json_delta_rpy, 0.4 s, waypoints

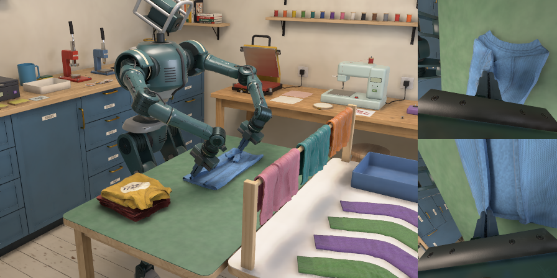R 403 -264 819, -52 0 -85, 85 1 -52, 2. L 439 62 837, -50 2 -86, 86 -1 -50, 2. Base. Camera 1333 -1582 1534, -52 79 -33, 84 55 0

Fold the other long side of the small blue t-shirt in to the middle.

{"right": {"position": {"x": 0.6, "y": -0.8, "z": -5.6}, "rotation": {"roll": 0.0, "pitch": 0.4, "yaw": 0.0}, "grip": 0.00}, "left": {"position": {"x": 0.5, "y": 0.2, "z": -10.0}, "rotation": {"roll": 0.2, "pitch": 0.1, "yaw": 0.0}, "grip": 0.00}, "base": {"forward": 0.1, "left": 0.1, "turn_left": 0.0}}
